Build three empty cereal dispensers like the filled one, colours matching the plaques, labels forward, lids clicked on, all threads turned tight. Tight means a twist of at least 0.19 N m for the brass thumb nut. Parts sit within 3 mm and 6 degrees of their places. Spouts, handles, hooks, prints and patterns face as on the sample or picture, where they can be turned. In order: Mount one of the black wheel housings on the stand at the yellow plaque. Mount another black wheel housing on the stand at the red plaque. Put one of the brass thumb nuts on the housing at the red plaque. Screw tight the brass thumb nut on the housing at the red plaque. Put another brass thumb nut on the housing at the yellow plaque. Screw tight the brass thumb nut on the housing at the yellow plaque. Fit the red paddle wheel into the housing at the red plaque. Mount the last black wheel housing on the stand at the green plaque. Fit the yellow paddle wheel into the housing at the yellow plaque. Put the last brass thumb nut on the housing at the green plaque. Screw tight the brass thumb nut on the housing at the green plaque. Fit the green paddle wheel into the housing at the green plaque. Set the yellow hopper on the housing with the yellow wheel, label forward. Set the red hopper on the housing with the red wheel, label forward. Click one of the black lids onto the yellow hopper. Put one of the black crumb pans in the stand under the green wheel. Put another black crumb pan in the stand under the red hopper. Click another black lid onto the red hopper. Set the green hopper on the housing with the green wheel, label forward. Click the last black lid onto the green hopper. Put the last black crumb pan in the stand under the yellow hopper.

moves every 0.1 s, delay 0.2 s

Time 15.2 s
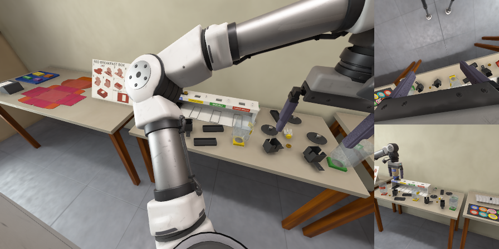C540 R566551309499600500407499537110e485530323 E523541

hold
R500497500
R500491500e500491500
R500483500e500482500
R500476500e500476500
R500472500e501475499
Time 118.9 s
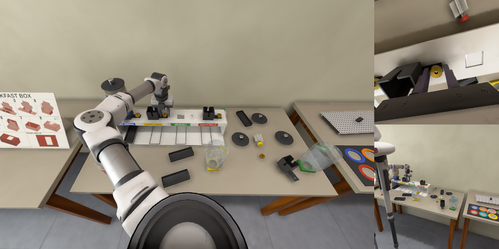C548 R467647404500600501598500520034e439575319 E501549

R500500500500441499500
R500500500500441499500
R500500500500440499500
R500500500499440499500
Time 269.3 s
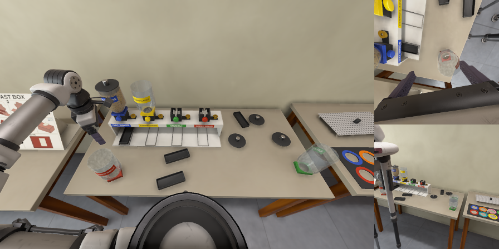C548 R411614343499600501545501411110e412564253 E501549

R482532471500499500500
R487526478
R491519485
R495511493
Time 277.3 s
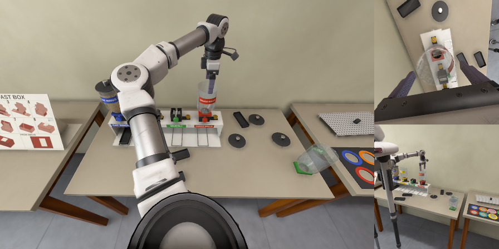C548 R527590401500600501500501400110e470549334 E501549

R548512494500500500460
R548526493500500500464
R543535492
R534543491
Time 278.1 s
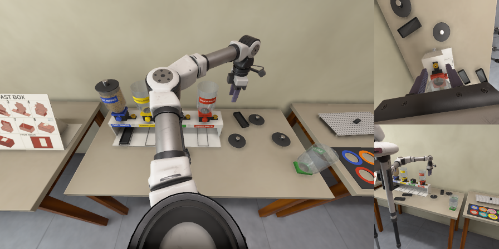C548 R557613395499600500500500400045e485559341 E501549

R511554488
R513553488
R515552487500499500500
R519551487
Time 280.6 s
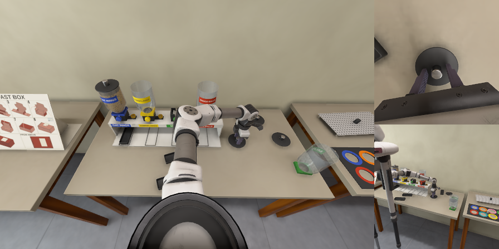C548 R577678384500600501501501400045e501592343 E501549

hold
hold
hold
hold
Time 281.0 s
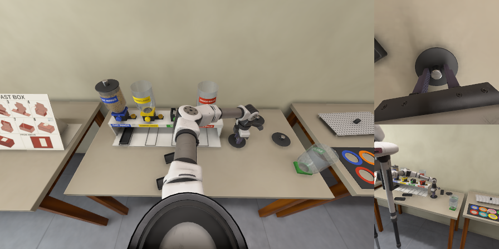C548 R577678384500600501501501400024e501592343 E501549

hold
hold
R500500500500500500490
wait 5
R500488500
R500476500e493492501
R497460498e486481502
R492453494e481475502
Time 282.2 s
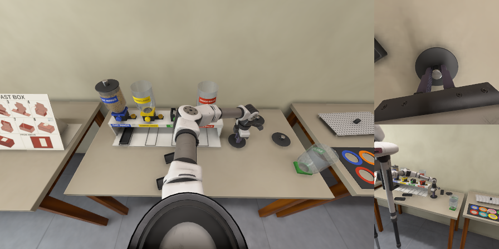C548 R577677384500600500501500400023e501592343 E501549

R484448490
R478450485
R471453483
R466456482
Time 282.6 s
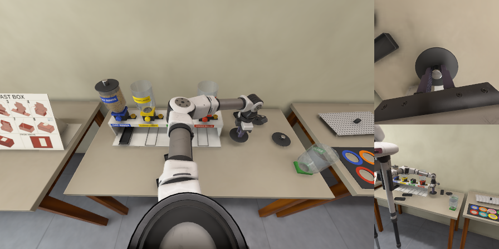C548 R573656381500600501501501400023e490579344 E501549

R462459482
R460461483
R458463485
R456464488
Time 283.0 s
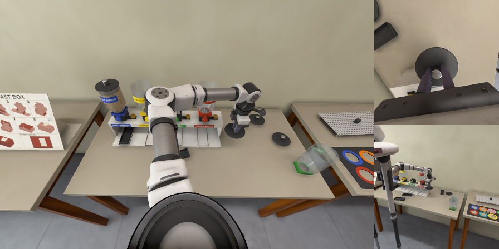C548 R561641374500600501501501400023e478571341 E501549

R454465491
R452466493
R451467496
R451468499500500500500
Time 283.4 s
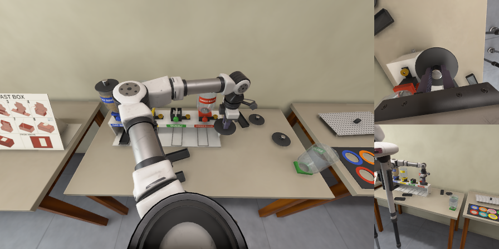C548 R541624368500600501501501400023e457561331 E501549

R451469502
R450470504
R450471507e473495474
R450472510e477496476
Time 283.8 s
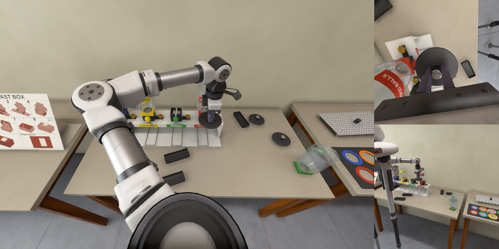C548 R523613368500600501501501400023e446556322 E501549

R451473513
R451473516
R451474518
R451476520
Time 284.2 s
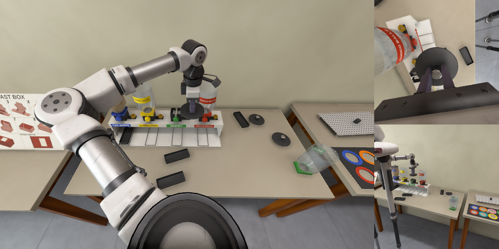C548 R503602371500600500501500400023e436554311 E501549

R452478522
R453479525
R452480527
R452482528
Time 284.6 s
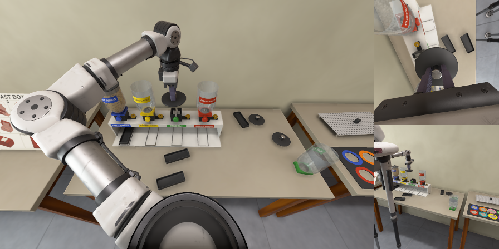C548 R481590380501600500501500400023e432551306 E501549

R453485530
R454489531
R456496531
R459502527
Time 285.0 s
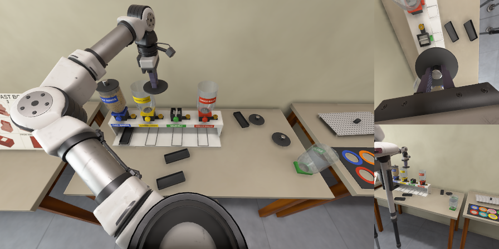C548 R463584389501600500501500400023e434550308 E501549

R469510519
R480513510
R490510504
hold
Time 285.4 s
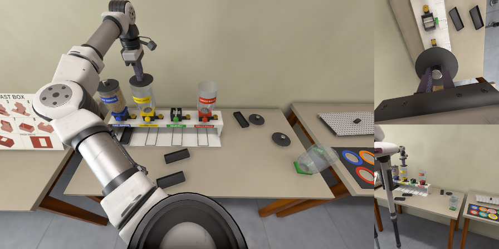C548 R446585400501600500501500400023e439552314 E501549

hold
hold
hold
R502505500
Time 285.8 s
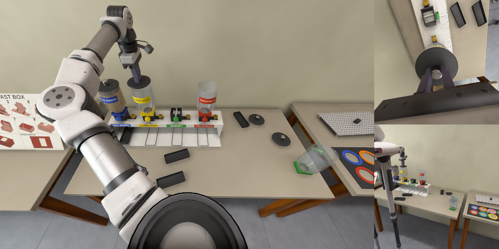C548 R444587401500600500501500400023e438552314 E501549

R503511500
R502514499
R501513499
R500508500
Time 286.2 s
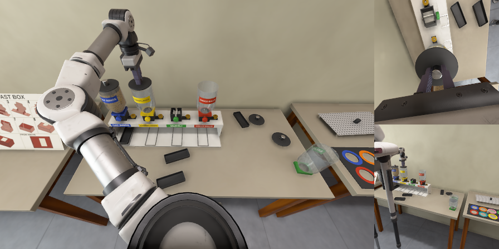C548 R445590401500600501501501400023e438553313 E501549

hold
hold
R500507500
R500512500
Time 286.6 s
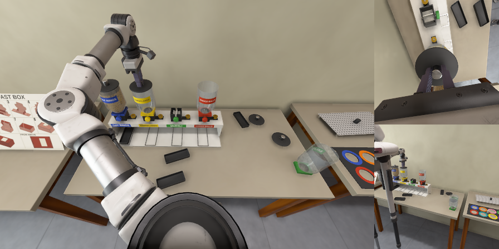C548 R445592401500600500501500400023e437555313 E501549

R500515500
R499518500
R500518501
R500519501
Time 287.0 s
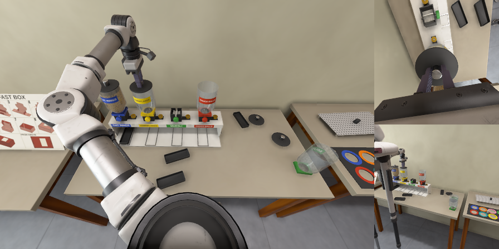C548 R445592401500600501501501400023e437555314 E501549

R500520501
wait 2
R500510501
R499502501
R500497501
R500493500
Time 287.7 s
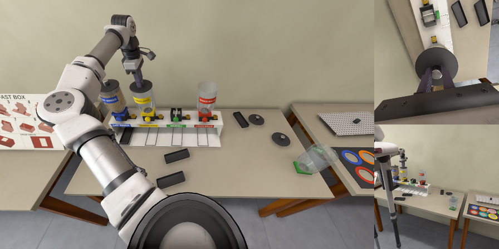C548 R445592401500600501501501400023e437555313 E501549

hold
hold
R500498500
R500498500
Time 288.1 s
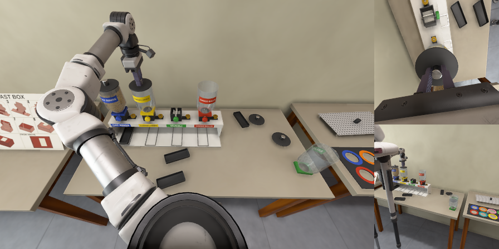C548 R445591401500600500501500400023e437554313 E501549

hold
R500501500
R500503500
R500504500
R500502499500500500512
hold
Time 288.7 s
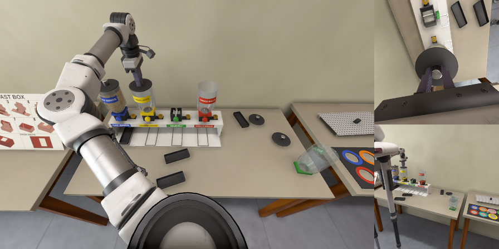C548 R445591401500600500501500400023e437554313 E501549

hold
R500500500
hold
hold
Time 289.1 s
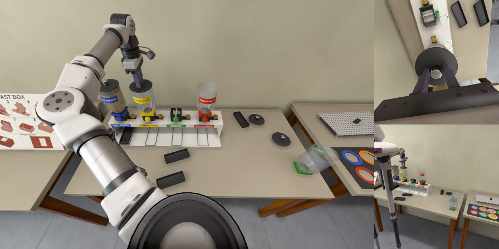C548 R445592401500600501501501400035e437554313 E501549

hold
R500490500
R500480500
R503474496
R507476490500500500539
R514483478
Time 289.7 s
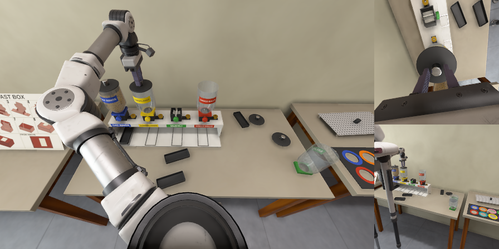C548 R445588401500600500501500400035e438553313 E501549

R521492467500499501500
R525506460500498501500
R527518458499497502500
R526528459498496502500
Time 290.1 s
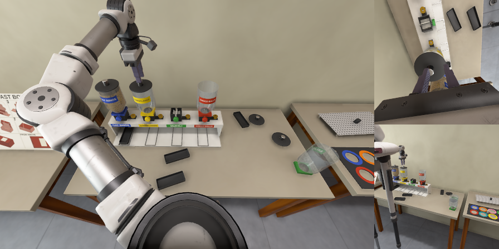C548 R450581393500600501501501400042e434549307 E501549

R525533462498496502500
R522538464499496502500
R521540466499495503500
R521541467498495504500
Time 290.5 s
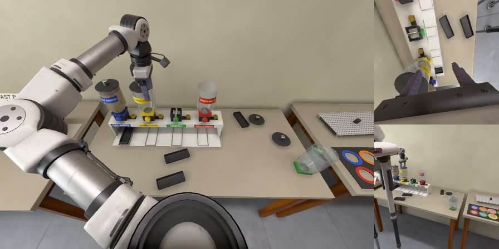C548 R461591377496600499506500400074e426551297 E501549

R520542468498494504500
R519542470499494504500
R518542470499494504500
R519543470499495504500
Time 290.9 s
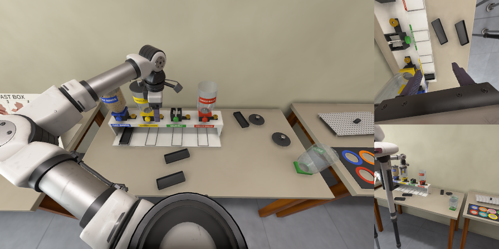C548 R469608363490599497513499401074e423555292 E501549

R519543470499495504500
R519543471499495504500
R518543471499494504500e501518509
R518543471499495504500
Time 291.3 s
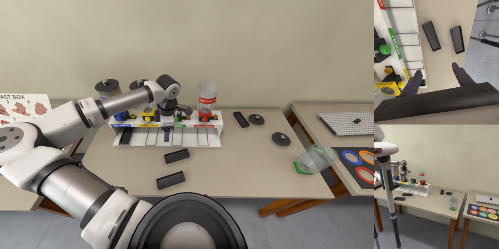C548 R478627350483598495522499402074e422561293 E501549

R518543471500495503500
R518542471500496503500
R518542471500497503500
R517539474500498502500
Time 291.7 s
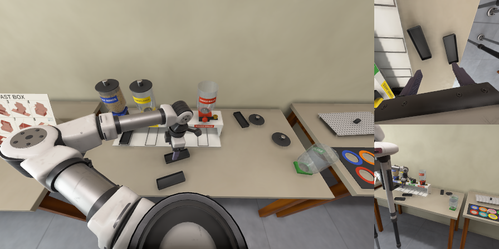C548 R484643340479598493528500404074e422567296 E501549

R515535476500498501500
R512528481499498501500
R510521485e504518507
R506512492
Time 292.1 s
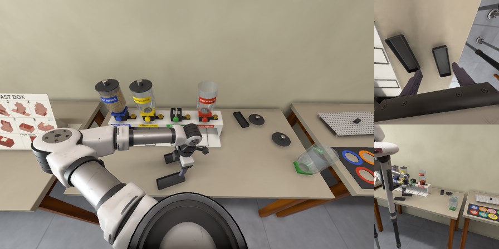C548 R491660329476597493532501405074e425576302 E501549

hold
hold
hold
R498508502
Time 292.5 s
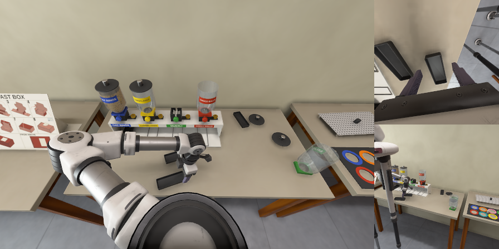C548 R494665325475597492533500406074e427581304 E501549

R497518504500499500500
R497526504
R498528503
R499524501
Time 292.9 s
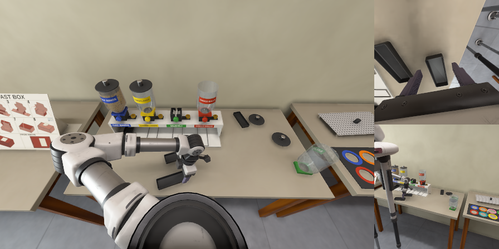C548 R493670326475596492534500406074e427582304 E501549

R500518500
R501510500
hold
hold
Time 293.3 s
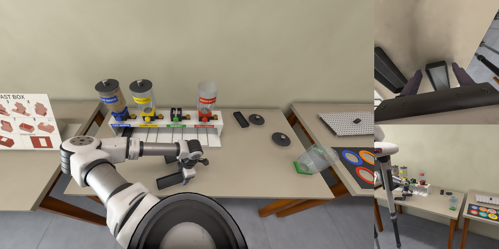C548 R492679326475597491534500406074e428588305 E501549

R500499500499500500474
hold
hold
hold
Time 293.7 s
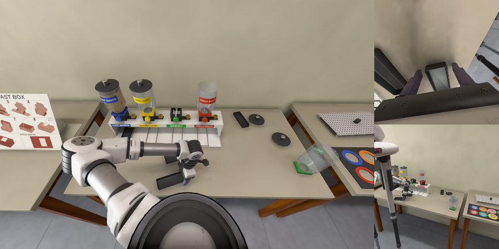C548 R493679326475596491534500406073e429588306 E501549

hold
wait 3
R500494500
R499488500e497495497
R499479500e496491496
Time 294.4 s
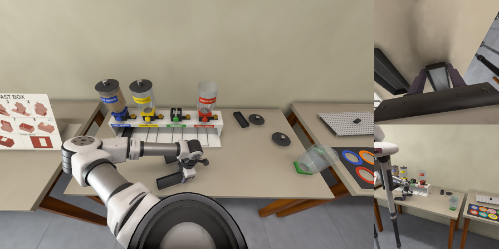C548 R493679326475596491534500406052e428588305 E501549

R500473500
R500469500
R500469500
R500475500
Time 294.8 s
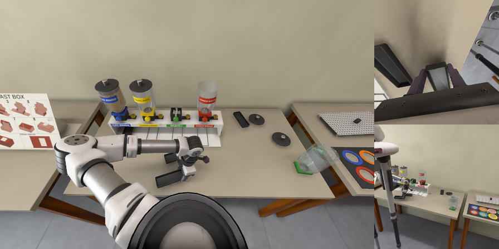C548 R493670327475597491534500406052e427582304 E501549

R500483500499503500500
R499491500495522499500
R500497500490543497500e502488504
R500500500486555495500
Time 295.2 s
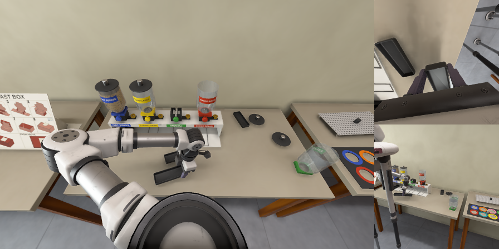C548 R493660326475596491530499405052e426576304 E501549

R500501500485557495500
R500500500486557495500e503486504
R500498502487554495500
R498493509493539495500
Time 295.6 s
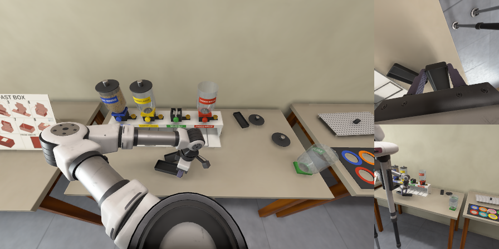C548 R492661326475596491465482408052e428572305 E501549

R497487520500524495500
R494481532504516494500
R492478541505516494500
R490485540506517494500
